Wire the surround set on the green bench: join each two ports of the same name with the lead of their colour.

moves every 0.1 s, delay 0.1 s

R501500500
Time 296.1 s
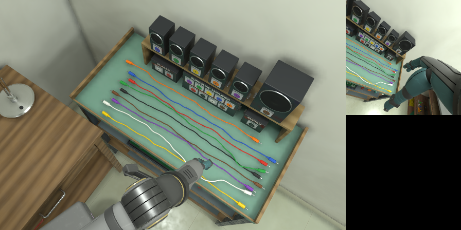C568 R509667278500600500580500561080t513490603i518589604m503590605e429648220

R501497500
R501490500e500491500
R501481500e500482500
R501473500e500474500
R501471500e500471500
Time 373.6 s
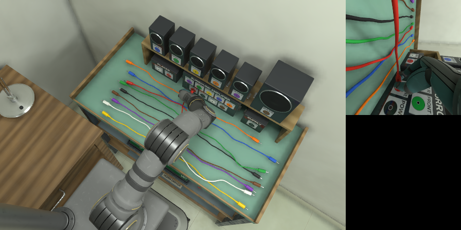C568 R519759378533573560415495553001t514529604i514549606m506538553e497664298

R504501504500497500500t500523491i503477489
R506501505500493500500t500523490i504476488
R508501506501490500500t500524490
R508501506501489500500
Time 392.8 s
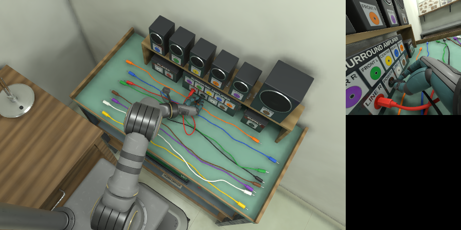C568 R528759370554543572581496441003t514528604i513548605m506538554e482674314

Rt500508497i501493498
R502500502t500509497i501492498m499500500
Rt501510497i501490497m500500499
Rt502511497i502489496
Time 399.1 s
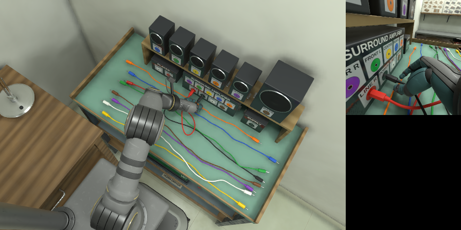C568 R525760368543575550580495440009t513524605i513555605m506537561e483667310

Rm500500501
hold
Rt500505500i500495500
hold
Rt500505500i500494500
Rt500505500i501494500
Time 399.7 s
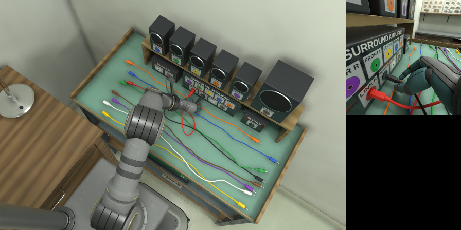C568 R525760368543575550580495440004t513527605i513551606m506537562e483667310

Rt500505500i501494500
Rt500505500i501494500
Rt500502499
Rt501506498i501493497m500499499
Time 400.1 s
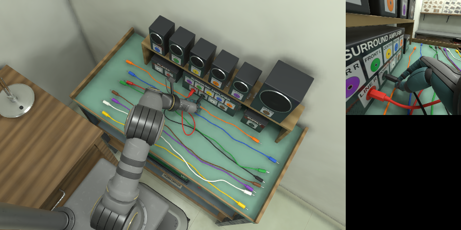C568 R525760368543575550580495440000t512530605i514547606m506537562e483667310

Rt501509496i502490495m500500497
Rt501512496i502488495
R501499500m500500497
R502498500m500500497
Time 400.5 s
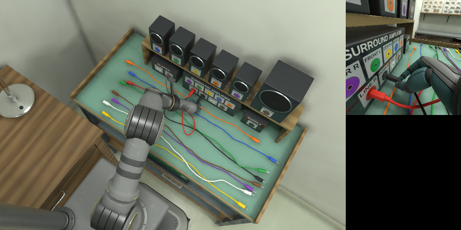C568 R525760368543575550580495440000t513532604i514545605m506537559e483667310

R502497499t501511497i502488496
Rt501512497m500500497
Rt501513496i502486495
Rt502515495i503484494m500500498
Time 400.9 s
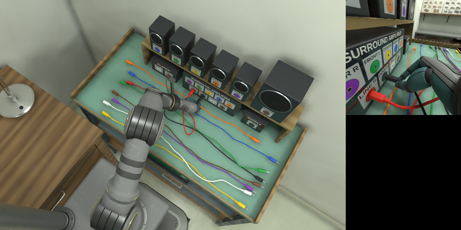C568 R525759367543575550580495440000t513532605i514545606m506537556e483666309

Rt502517493i503482492m500500498
Rm500500498
Rt502517493i503483492m500501498
R501500502t503521491i503480490
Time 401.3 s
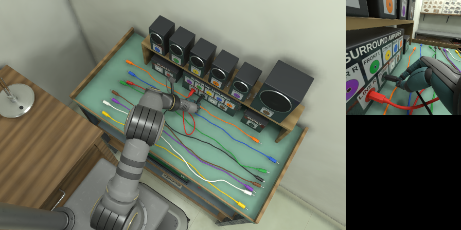C568 R525759367543575550580495440000t512534604i515542605m506537554e483666309

R502500505t503521490i503479489
R503500507t503521490
R504500509
R505500511
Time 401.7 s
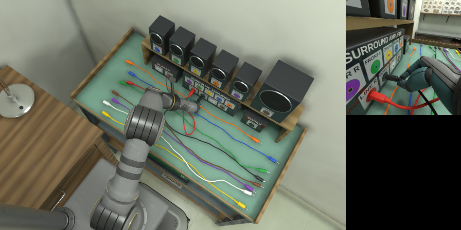C568 R526759368543575550579495439000t511537603i514541605m506538553e483667310

R506500512500499500500
R506500512
Rt506516493
hold
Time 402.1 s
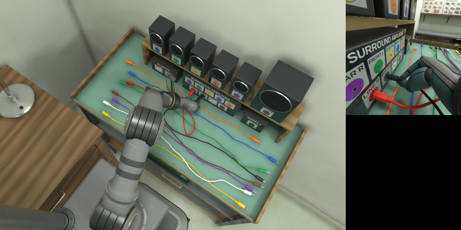C568 R526759369543576550580494440000t508540601i515538604m506538553e483667310

hold
R503500504
R500500499t507510496i503489494m500499501
R499500498t506497500i500503499m500499505
Rt505486503i498515502m500500507
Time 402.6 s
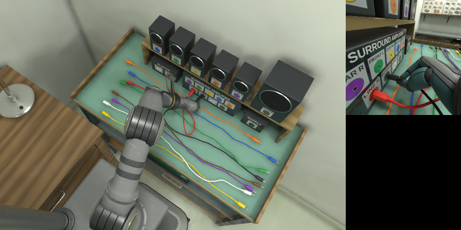C568 R526759369543575550580495440000t508540602i515538604m506538553e483667310

Rt505484503i498517502m499501507
R501499500t505486503i498514502m499500507
Ri499509501m500500504
Ri500503500
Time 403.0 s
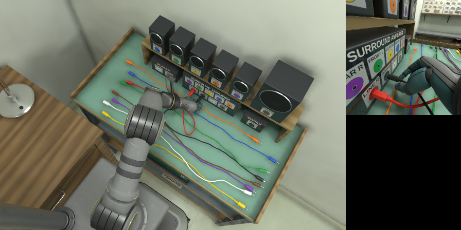C568 R525759369543575550580495440003t512528604i513551605m505538560e483667310

Ri500501500m500499500
hold
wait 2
R500498499
R499496498
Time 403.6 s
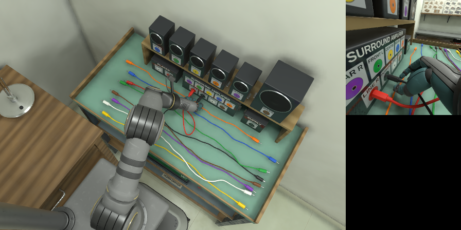C568 R525759369543575550580495440010t512523605i513555605m505536562e483667310

R499496498
R499497498
hold
hold
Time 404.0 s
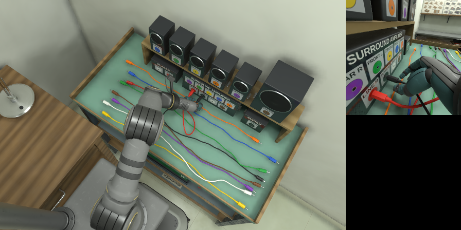C568 R525758368543575550580495440010t512523605i513555605m505536562e483666309

hold
Rt500504500i500497500
Rt500506500i500495500
hold
Rt500506500i500495500
Rt500505500i500495500
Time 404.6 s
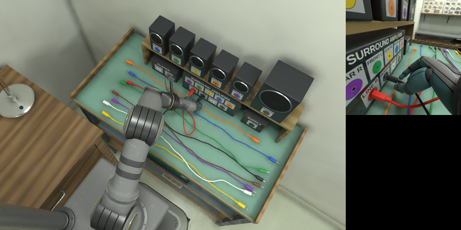C568 R525758368543575550580495440005t513527605i513552605m505536562e483666309

Rt500505500i501495500
Ri501494500
Rt501504498i501496498
Rt501510496i501491496m500500498
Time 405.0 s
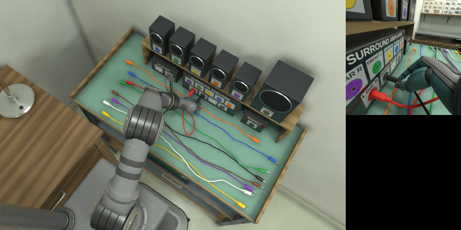C568 R525758368543575550580495440000t512531605i513548606m505536562e483666309

Rt502515494i503486494m500500497
R501500500t502518494i503483494
R503501499m500500497
R504503499t501518493i501482492m500500497
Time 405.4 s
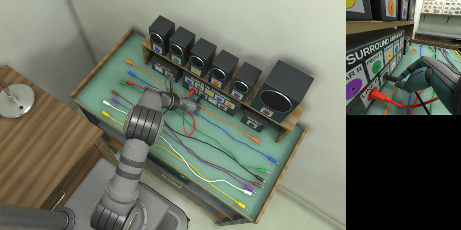C568 R525758368543575550580495440000t513533604i515547606m505536560e483666309

hold
R503503501m500500497
Ri500482492
hold
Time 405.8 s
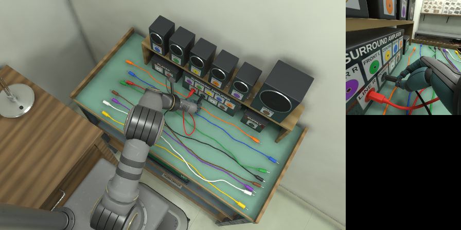C568 R525759367543575550580495440000t513534605i517547606m505536557e483666309

Rm500500498
hold
R501500502t503520492i503479491m500501498
R502500504t503523490i503476489
